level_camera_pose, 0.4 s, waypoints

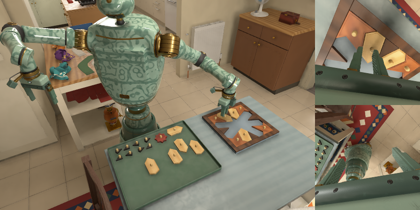R -537 549 740, 0 100 0, -97 0 26, 110. L 344 810 897, -1 100 0, 68 0 74, 24. Base. Camera 1670, -3 63 77, 100 5 0
R366637435500600500403500526110 L586702474499600500568500574024 B500500500

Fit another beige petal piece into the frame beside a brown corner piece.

L553701450499600500568500574027
